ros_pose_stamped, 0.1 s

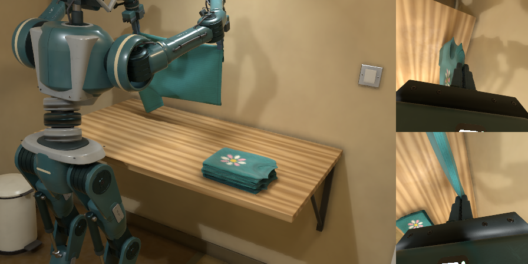R 656 -218 1204, 34 0 -94, 94 -1 34, 3. L 656 219 1203, 34 1 -94, 94 1 34, 4. Base. Camera -1128 -1087 1544, 83 44 -35, 49 -87 7
right_pose: {position: {x: 0.6559, y: -0.2179, z: 1.2042}, orientation: {x: 0.700, y: 0.693, z: 0.120, w: 0.122}}
right_gripper: {position: 0.0033}
left_pose: {position: {x: 0.6561, y: 0.2191, z: 1.2029}, orientation: {x: 0.693, y: 0.699, z: 0.126, w: 0.121}}
left_gripper: {position: 0.0038}
base: {forward: 0.0000, left: 0.0000, turn_left: 0.000}

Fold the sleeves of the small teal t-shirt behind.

right_pose: {position: {x: 0.6548, y: -0.2181, z: 1.2038}, orientation: {x: 0.700, y: 0.693, z: 0.121, w: 0.122}}
right_gripper: {position: 0.0013}
left_pose: {position: {x: 0.6549, y: 0.2191, z: 1.2025}, orientation: {x: 0.693, y: 0.699, z: 0.127, w: 0.122}}
left_gripper: {position: 0.0008}
base: {forward: -0.0002, left: -0.0001, turn_left: 0.000}
